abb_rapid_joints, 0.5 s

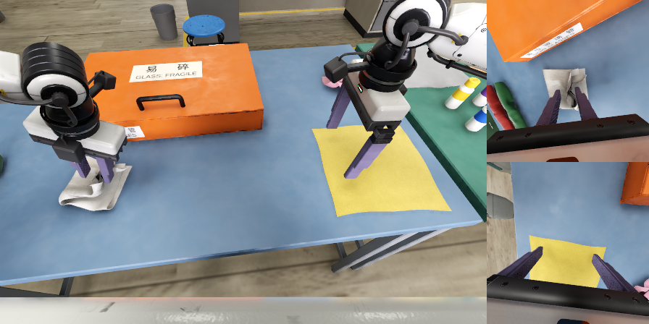R joints 84 47 -81 105 -93 96 -35, 451 -213 77, 0 0 -100, 100 5 0, 126. L joints 106 53 -117 119 -99 89 59, 403 316 45, 4 32 -95, -9 -94 -33, 37. Torso joints 302. Base. Head 0 55. Camera 142 0 460, 57 0 -82, 0 -100 0
T_ROB_R: MoveAbsJ [84.1,47.1,-80.8,105.1,-92.6,95.8,-35.3], vmax, fine, tool0;
T_ROB_R: g_MoveTo 126.0;
T_ROB_L: MoveAbsJ [106.4,53.5,-116.9,119.0,-98.5,89.4,58.6], vmax, fine, tool0;
T_ROB_L: g_MoveTo 36.7;
Set_torso [302.2];
Set_base [0.0,0.0,0.0];
Set_head [0.0,55.0];

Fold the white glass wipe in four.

T_ROB_L: MoveAbsJ [111.4,63.0,-114.3,117.0,-88.8,86.2,46.2], vmax, fine, tool0;
T_ROB_L: g_MoveTo 39.7;
Set_base [0.2,0.1,0.0];
